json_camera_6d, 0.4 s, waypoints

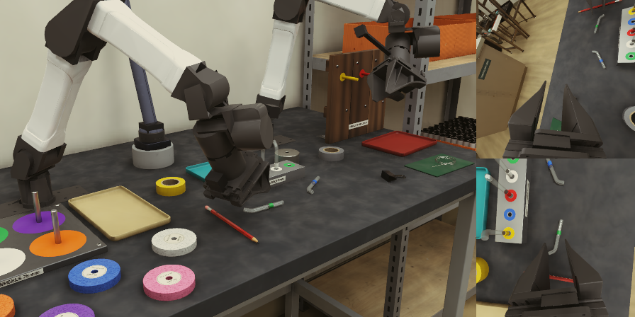R 40 49 948, 33 69 64, 79 17 -59, 33. L 307 -140 1070, -19 83 -53, -53 37 76, 34. Camera 417, -1 -94 -33
{"right": {"position": [0.040, 0.049, 0.948], "rotation": [0.519, -0.701, 0.489, 0.787, 0.170, -0.593], "gripper": 0.033}, "left": {"position": [0.307, -0.140, 1.070], "rotation": [-0.827, -0.423, -0.369, -0.530, 0.368, 0.764], "gripper": 0.034}}

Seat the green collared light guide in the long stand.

{"right": {"position": [0.044, 0.057, 0.951], "rotation": [0.519, -0.703, 0.486, 0.789, 0.175, -0.589], "gripper": 0.033}, "left": {"position": [0.307, -0.140, 1.070], "rotation": [-0.826, -0.424, -0.370, -0.530, 0.367, 0.764], "gripper": 0.034}}
